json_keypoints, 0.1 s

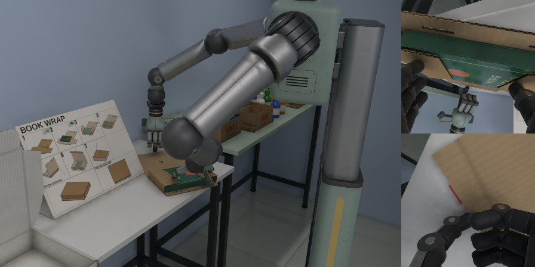R 603 -320 17, -2 8 -100, -31 95 9, 0, tips 0 -1 145, 23 11 108, 0 11 108, -23 11 108. L 384 -75 52, 43 -63 -65, 75 65 -13, 106, tips 0 62 145, 23 -62 147, 0 -62 147, -23 -62 147. Base. Camera 43 1306 704, 21 -92 -34, -97 -23 4
{"right": {"points": [605.1, -330.3, 136.9, 605.6, -329.8, 16.4, 599.5, -310.9, 18.2], "thumb": [0.0, -1.3, 144.8], "index": [23.0, 10.7, 108.2], "middle": [0.0, 11.5, 108.1], "ring": [-23.0, 10.9, 108.1]}, "left": {"points": [333.3, 0.9, 130.3, 431.8, -33.9, 43.8, 336.8, -115.5, 60.8], "thumb": [0.0, 62.5, 145.1], "index": [23.0, -62.0, 146.5], "middle": [0.0, -61.7, 146.7], "ring": [-23.0, -61.6, 146.9]}, "base": [0.0, 0.0, 0.000]}

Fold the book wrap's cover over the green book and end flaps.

{"right": {"points": [602.1, -326.9, 130.6, 601.5, -325.9, 10.2, 595.3, -307.0, 12.0], "thumb": [0.0, -1.4, 145.7], "index": [23.0, 11.0, 108.7], "middle": [0.0, 12.2, 108.9], "ring": [-23.0, 10.6, 108.2]}, "left": {"points": [332.9, 1.8, 122.0, 430.4, -33.0, 35.4, 337.0, -112.5, 50.4], "thumb": [0.0, 59.5, 146.1], "index": [23.0, -52.0, 148.4], "middle": [0.0, -61.9, 146.6], "ring": [-23.0, -61.2, 146.8]}, "base": [-0.2, 0.2, 0.000]}
